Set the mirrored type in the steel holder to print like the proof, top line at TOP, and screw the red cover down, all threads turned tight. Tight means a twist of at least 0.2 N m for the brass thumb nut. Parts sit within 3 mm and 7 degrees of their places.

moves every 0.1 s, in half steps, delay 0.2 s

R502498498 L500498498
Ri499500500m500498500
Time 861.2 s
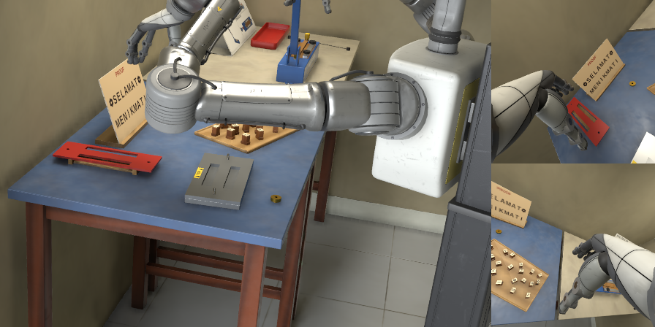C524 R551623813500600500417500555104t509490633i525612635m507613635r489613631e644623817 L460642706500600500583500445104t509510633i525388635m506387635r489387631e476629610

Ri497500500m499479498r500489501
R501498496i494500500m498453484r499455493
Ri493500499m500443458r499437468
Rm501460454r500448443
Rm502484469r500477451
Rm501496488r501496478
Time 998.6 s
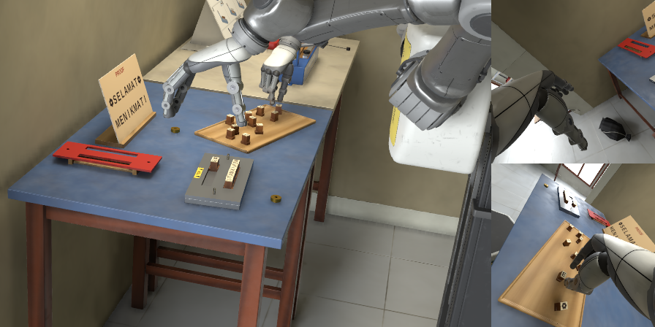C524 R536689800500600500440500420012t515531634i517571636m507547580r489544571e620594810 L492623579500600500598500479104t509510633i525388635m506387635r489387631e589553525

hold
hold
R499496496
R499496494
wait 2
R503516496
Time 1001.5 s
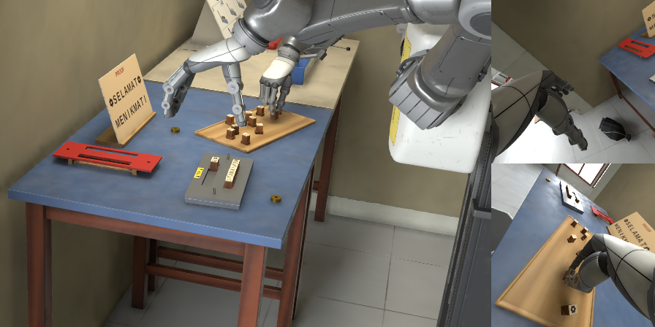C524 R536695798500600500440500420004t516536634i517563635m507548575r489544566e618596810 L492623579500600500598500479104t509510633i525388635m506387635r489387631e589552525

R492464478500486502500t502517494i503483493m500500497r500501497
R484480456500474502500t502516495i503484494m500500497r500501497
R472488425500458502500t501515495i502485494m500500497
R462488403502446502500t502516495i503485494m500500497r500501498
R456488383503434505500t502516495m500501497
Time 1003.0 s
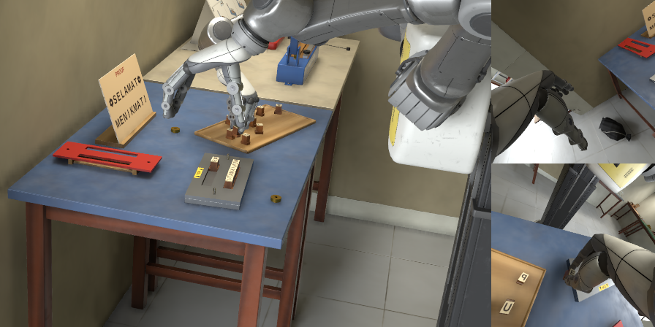C524 R506685722490600501577508437004t516536634i517564636m507549567r489546560e549609788 L492623579500600500598500480104t509510633i525388635m506387635r489387631e590552525

R459506390507438506500t502516495
R470506414505452505500t502515495i503483494
R481504441504466503500t502515495i503484494
R490504467504480503500t502514496i503485495
R495502485502490502500t501514496
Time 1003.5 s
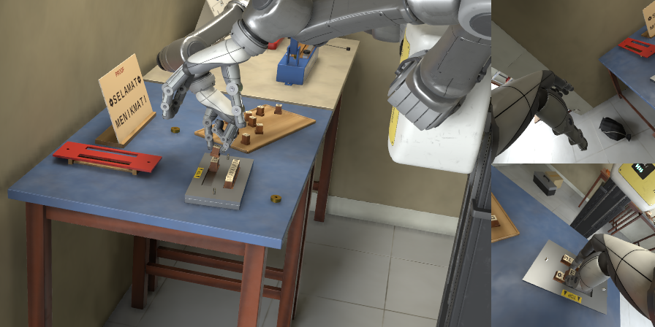C524 R496688696487599502598513483004t516536634i517564636m507549567r489546560e526611760 L492623578500600500598500480104t509510633i525388635m506387635r489387631e590552525

Rt502514496
Rt502514496
hold
Rt502513496i501487495
Rt502513496
hold
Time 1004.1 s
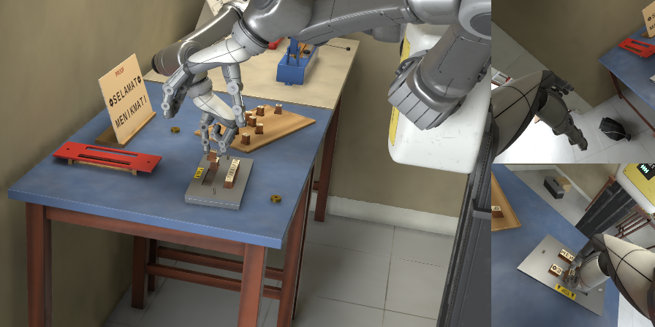C524 R495688694486599502598514487004t516536634i518563636m507549567r489546560e524611757 L492623578500600500598500480104t509510633i525388635m506387635r489387631e590552525

R504498503t502514496
R505498505t502515495i502485495
hold
Rt502515495
R502500502t502515495
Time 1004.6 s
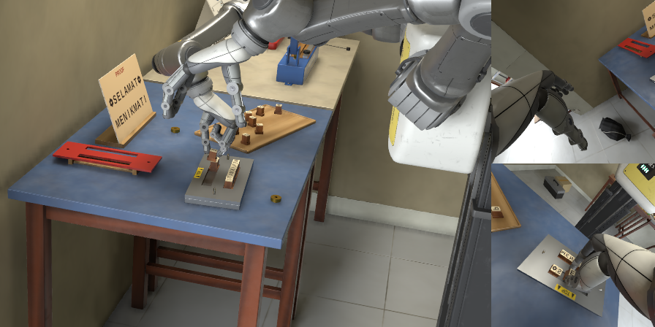C524 R496688695486599502598514487004t516536634i517564636m507549567r489546560e525611757 L492623578500600500598500480104t509510633i525388635m506387635r489387631e590552525

hold
R502502502t502514496
R504510503500502500500
R504520503500504500500
R503522505
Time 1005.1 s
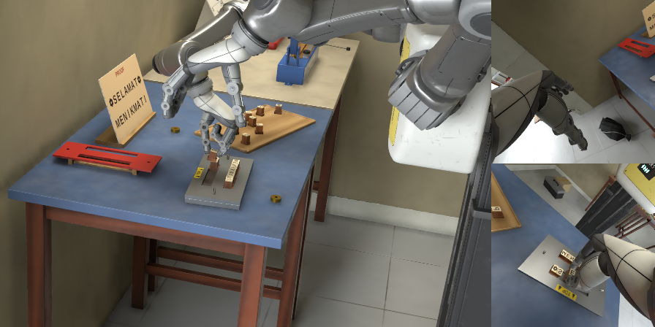C524 R495689695486599502598514487004t516536634i517564636m507549567r489546560e525611757 L492623578500600500598500480104t509510633i525388635m506387635r489387631e590552525

R503518505
R505512503t502513496i502486495
R508510500t502513496
R508508500t502513496
R506508501498500498500t502513496
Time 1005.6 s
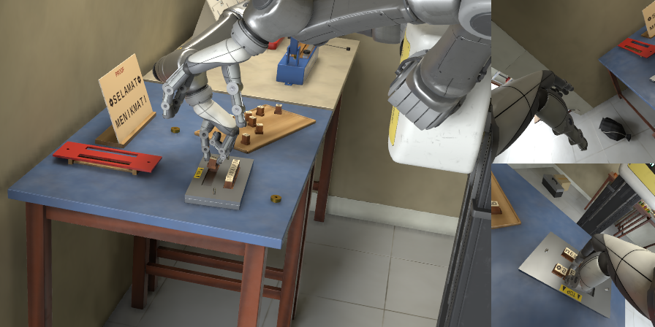C524 R496694695486599502598514486004t516536634i517564636m507549567r489546560e525614757 L492623578500600500598500480104t509510633i525388635m506387635r489387631e590552525

R501506504498500491500
R497504505497500485500
R495504505498500481500
R495504503499500484500
R500502502500500492500
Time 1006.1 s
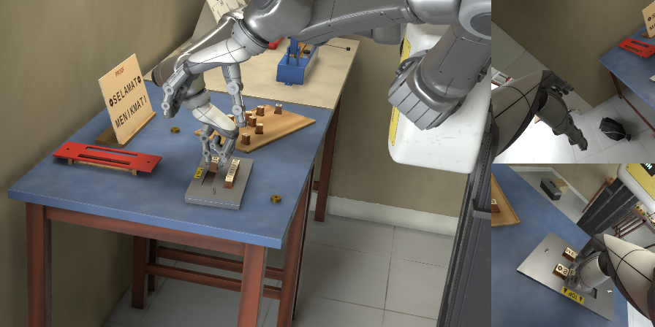C524 R496696696494600500599506485004t516536634i517564636m507549567r489546560e524618755 L492623578500600500598500480104t509510633i525388635m506387635r489387631e590552525

R502500502
hold
hold
Rt501508498i501491498
Rt500501500i500499500
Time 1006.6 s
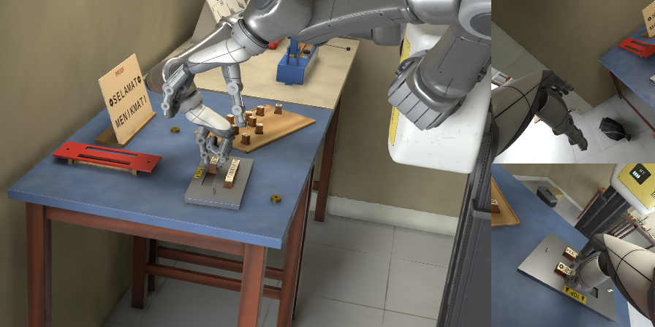C524 R496696696500600500599500485004t516536634i517564636m507549567r489546560e524619754 L492623578500600500598500480104t509510633i525388635m506387635r489387631e590552525

Rt500499500i500500499
Ri500500499
Rt500499500i500501500
Ri500501500
Rt499496500i499504500
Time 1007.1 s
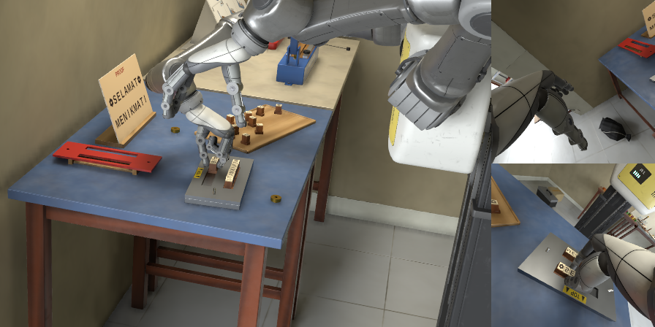C524 R496696696500600500599500485007t516534634i517565635m507549567r489546560e524619754 L492623578500600500598500479104t509510633i525388635m506387635r489387631e590552525

Ri499505500m500500502r500498504
Rm500498508r500499506
Rt500500499m500499505r500499506
R504494501t500501500m499499507r500499506
R504484501m499500506r500499505
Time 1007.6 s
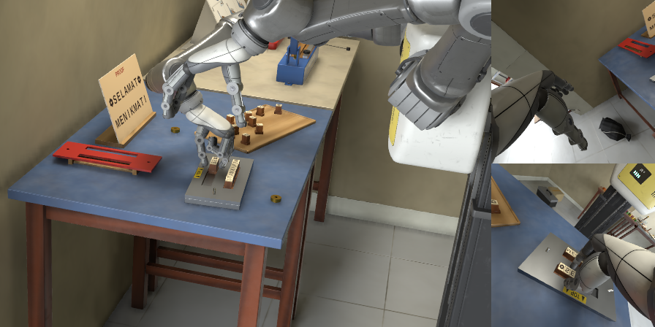C524 R496696696500600500599500485013t515530634i516571636m507547572r489545565e524619754 L492623578500600500598500479104t509510633i525388635m506387635r489387631e590552525

R502472502
R502460502
R504458509m500500502
R513472527500496500500
R524486554500494498500
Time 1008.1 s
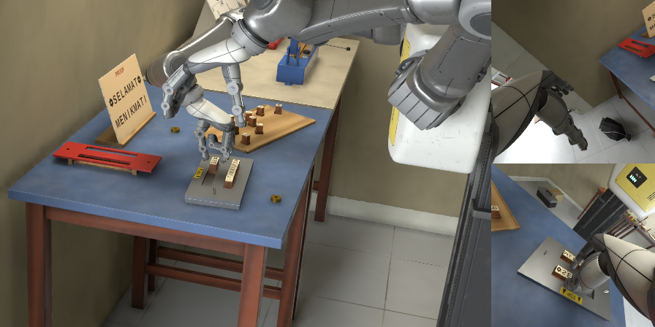C524 R496690696499600500599501485012t515531634i516571636m507547579r489544571e524615755 L492623578500600500598500480104t509510633i525388635m506387635r489387631e590552525

R533490580500490498500
R539490602498488500500e541476571
R546492617500486500500
R550494626500486500500
R552496629500486498500
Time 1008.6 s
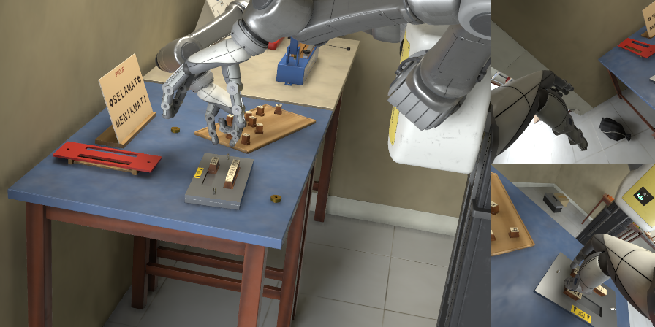C524 R503686715500600500600500493012t515531634i516571636m507547580r489544571e534609772 L492623579500600500598500479104t509510633i525388635m506387635r489387631e590552525

R552498629500486498500
R552502629502484498500
R550506626502484498500
R547508620502486498500e564484548
R541510602500488500500e558484538
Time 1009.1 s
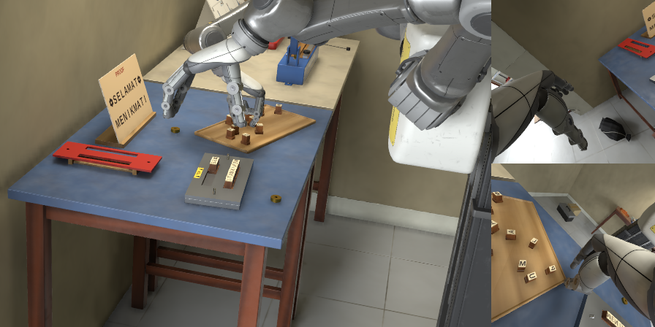C524 R516686748500600500600500507012t515531634i516571636m507547580r489544571e553604792 L492623579500600500598500479104t509510633i525388635m506387635r489387631e590552525

R531508578500492500500e544490527
R522506551502494498500e525498515
R511502529e511494506
R505502513502498500500e502496500
Re500500500
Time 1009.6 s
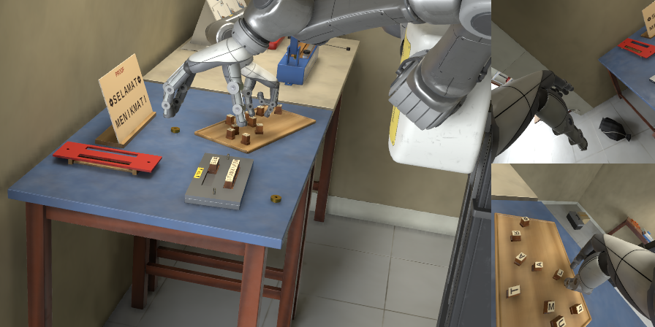C524 R524688769500600499599500515012t515531634i516571636m507547580r489544571e564601798 L492623579500600500598500480104t509510633i525388635m506387635r489387631e590552525

hold
hold
hold
hold
hold
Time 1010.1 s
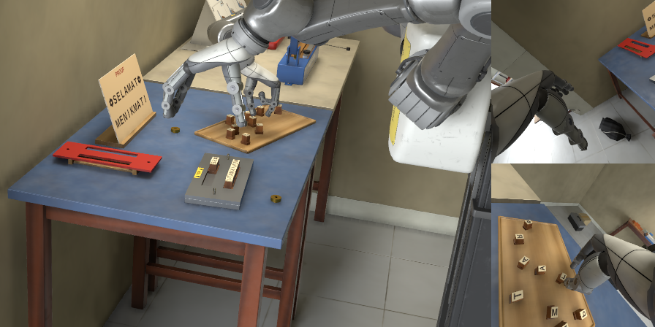C524 R524689770500600500599500516012t515531634i516571636m507547580r489544571e564601799 L492623579500600500598500479104t509510633i525388635m506387635r489387631e590552525

R500498498
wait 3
R504516501
R505532503
R505540505
R504538503
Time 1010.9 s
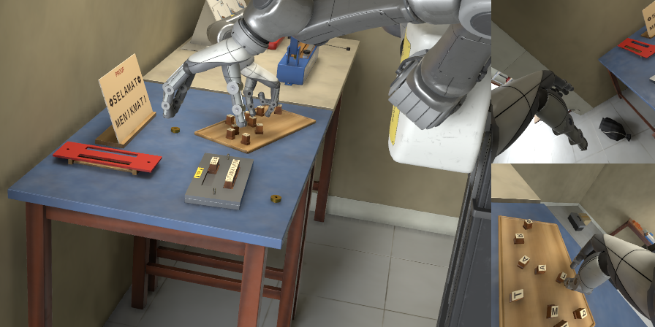C524 R524691770500600500599500516012t515531634i516571636m507547580r489544571e563603798 L492623579500600500598500480104t509510633i525388635m506387635r489387631e590552525

R504528501
R502512500
hold
hold
hold
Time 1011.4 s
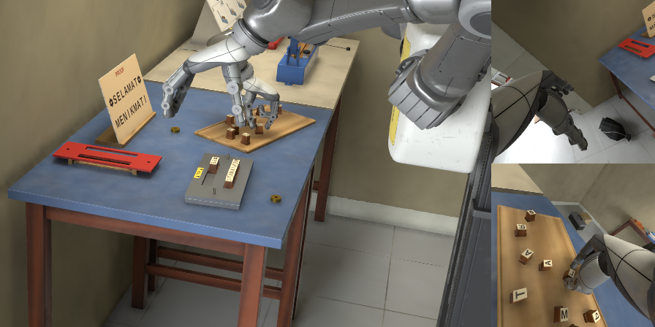C524 R525698771500600500599500516012t515531634i516571636m507547580r489544571e562606798 L492623579500600500598500480104t509510633i525388635m506387635r489387631e590552525

Rt501504500i501495500
Rt501505500i501493500
Rt501505500i501493500
Rt501504500i500495500
Rt501506498i501492497m500500499
Rt501513496i502486495m500500497r500500497
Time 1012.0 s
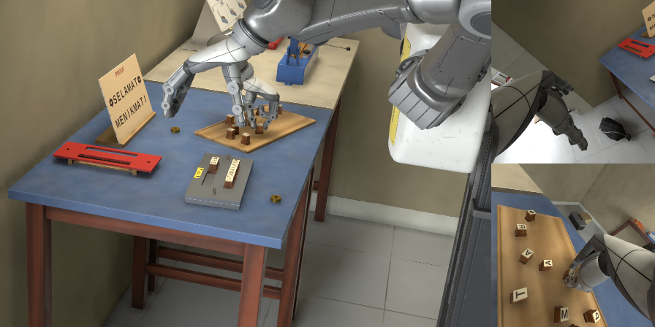C524 R525698771500600500599500516005t516535635i517566636m507547580r489544571e562606798 L492623579500600500598500479104t509510633i525388635m506387635r489387631e590552525

R502492500t501514495m500500496
R502476500t501515495i502487495r500500497
R502460500t501516495i502485495m500500497r500500497
R502452498t501516495i503484494m500500497r500500497
R498458491500492500500t501517494i503483493m500500497r500500497
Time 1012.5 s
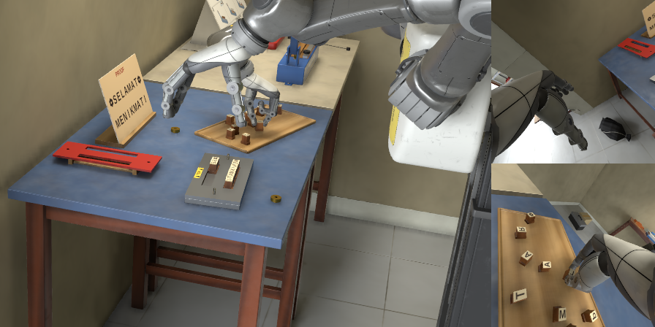C524 R525694771500600500599500516003t516536634i517564635m507547576r489544567e564604799 L492623579500600500598500480104t509510633i525388635m506387635r489387631e590552525

R492474478500478498500t501517494i503484494m500500497r500501497
R486486458498458498500t501517494m500500497r500501497
R479490441499440496500t502517494i503483494m500500497r500501497
R474488427499426496500t501517494m500500497r500501498e432490452
R470488416498416498500t501517494m500500497e429484445
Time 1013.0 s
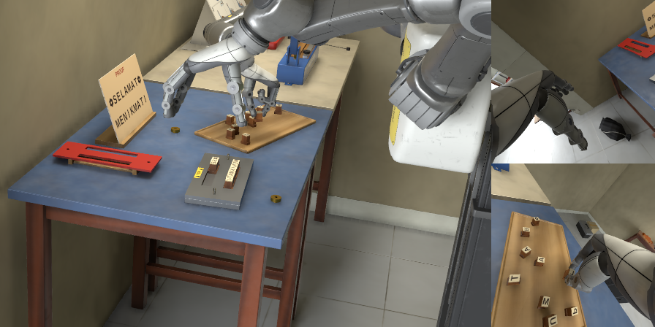C524 R522687763501600499591499542003t516536634i518564635m507547571r489545562e558601795 L492623579500600500598500480104t509510633i525388635m506387635r489387631e590552525

R469490412496412497500t501517494m500501498r500501499e432482441
R469490412496410497500t501517494m500501498
R469492412495408497500t501517494
R469494412495408497500t501517494
R471498412495410497500t501517494
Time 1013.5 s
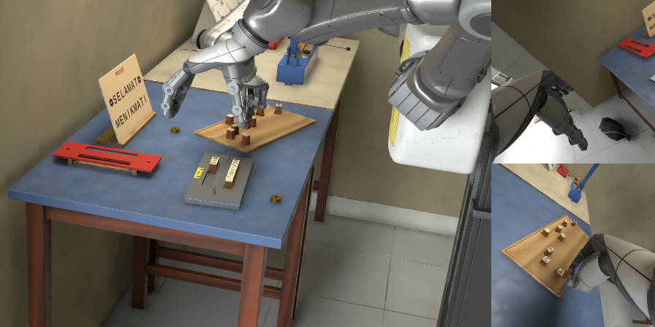C524 R513685740505600499532499595004t516537634i518564636m507548568r489546560e541596780 L492623578500600500598500479104t509510633i525388635m506387635r489387631e590552525

R471498412492410498500t501517494
R469500412490408498500t501517494i502482493
R468500414490410498500t501517494
R468502414488410498500t502517494
R468504414488410498500t501517494e488486477
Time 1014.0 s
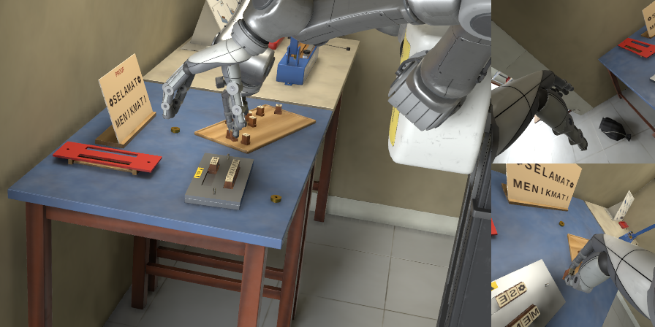C524 R505685717510600499451505587004t516537634i517564635m507548567r489546560e532593767 L492623578500600500598500480104t509510633i525388635m506387635r489387631e590552525

R472506417488414498500t501517494
R473506423488418500500t501517494
R476508436488432500500t501517494
R482506456488450500500t501517494
R489504471492468498500t501517494
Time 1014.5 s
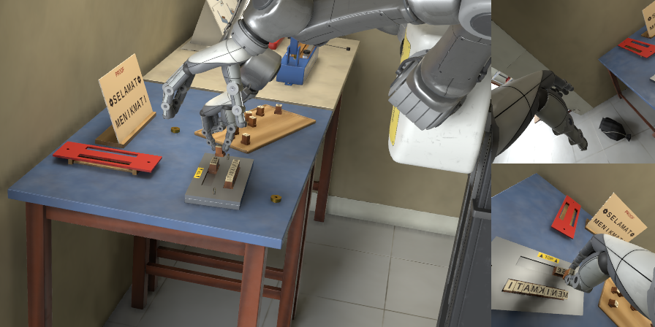C524 R497687696513599500405512529004t516536634i517564635m507548567r489546560e530591763 L492623578500600500598500480104t509510633i525388635m506387635r489387631e590552525

R495502487494484501500t501517494
R499500496496494501500t501517494
Rt501517494
R502498502t501517494
Rt501517494
